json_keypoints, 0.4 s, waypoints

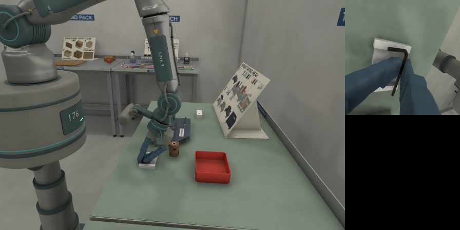R 421 -36 861, -41 -2 -91, -91 -4 41, 4. Base. Camera 615 -716 1324, -12 92 -38, 99 13 1
{"arm": {"points": [469.3, -33.7, 970.6, 431.6, -35.2, 856.1, 409.6, -36.1, 865.8]}, "base": [0.0, 0.0, 0.000]}

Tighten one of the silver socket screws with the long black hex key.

{"arm": {"points": [466.8, -37.5, 1006.9, 431.3, -30.7, 892.1, 412.9, -28.3, 899.6]}}
